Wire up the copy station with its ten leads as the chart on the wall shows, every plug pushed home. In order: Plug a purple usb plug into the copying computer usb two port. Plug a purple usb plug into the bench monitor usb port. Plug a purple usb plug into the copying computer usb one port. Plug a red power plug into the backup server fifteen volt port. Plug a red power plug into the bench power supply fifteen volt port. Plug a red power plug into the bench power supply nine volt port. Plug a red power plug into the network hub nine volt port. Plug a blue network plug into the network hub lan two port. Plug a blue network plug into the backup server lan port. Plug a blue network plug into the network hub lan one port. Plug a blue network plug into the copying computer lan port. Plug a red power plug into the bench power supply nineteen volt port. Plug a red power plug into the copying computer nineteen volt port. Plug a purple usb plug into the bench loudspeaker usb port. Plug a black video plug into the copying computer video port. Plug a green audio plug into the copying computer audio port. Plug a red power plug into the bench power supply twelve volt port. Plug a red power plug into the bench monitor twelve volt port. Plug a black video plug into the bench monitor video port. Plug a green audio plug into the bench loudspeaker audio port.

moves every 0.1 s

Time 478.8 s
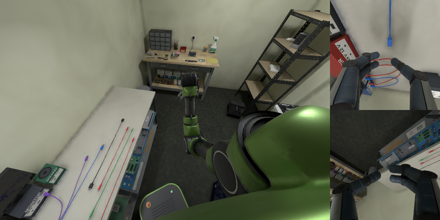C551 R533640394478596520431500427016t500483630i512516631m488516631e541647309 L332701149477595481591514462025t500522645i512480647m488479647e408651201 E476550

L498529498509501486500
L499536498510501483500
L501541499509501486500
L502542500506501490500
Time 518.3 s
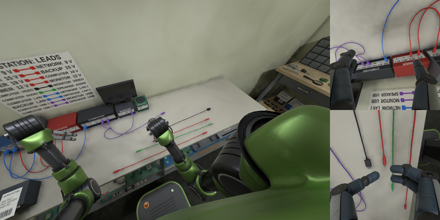C551 R486665332499600504540504408021t500480630i512518631m488518631e544660265 L358640316499595530400499498126t500574646i512428647m488428647e416648253 E476550

R498536504 Lm500511500
R498544504500499501500 Lt500490499i500509499m500510499
R499546502 Lt500490499i500510499m500511499
R500544500 Lt500489500i500511500m500511500
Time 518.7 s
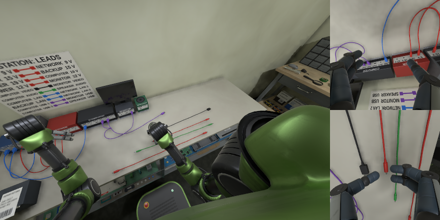C551 R485680334498600503540504409021t500480630i512518631m488518631e548660261 L358640316499595530400499498096t500558646i512444647m488445646e416648253 E476550

R501535499 Lt500489500i500511500m500512500
R501526499 Lt500488499i500512498m500513496
R501517499 Lt500489495i500511494m500512492
R501510499 Lt500488490i500512489m500513486
